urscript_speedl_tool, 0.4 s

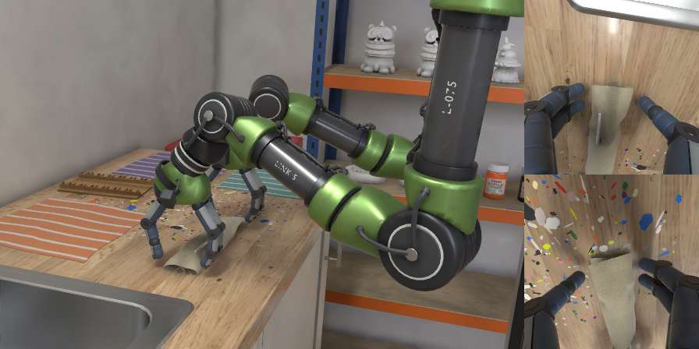R -42 387 1125, 2 100 0, 94 -2 -34, 67, tips 0 -43 145, 12 42 146, -12 42 147. L -109 388 907, 2 100 0, -97 2 25, 67, tips 0 43 146, 12 -42 147, -12 -41 146. Base. Camera 1330, 1 27 96, 100 -5 0

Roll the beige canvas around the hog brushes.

speedl(in_tool([0.002, -0.001, 0.021, 0.00, 0.00, 0.00]), a=5) # right
rq_move(118) # right
set_thumb([0.000, 0.000, 0.000]) # right
set_index([0.000, 0.000, 0.000]) # right
set_middle([0.000, 0.000, 0.000]) # right
speedl(in_tool([0.000, 0.001, 0.020, 0.00, 0.00, 0.00]), a=5) # left
rq_move(118) # left
set_thumb([0.000, 0.000, 0.000]) # left
set_index([0.000, 0.000, 0.000]) # left
set_middle([0.000, 0.000, 0.000]) # left
set_base([0.000, 0.000, 0.000])
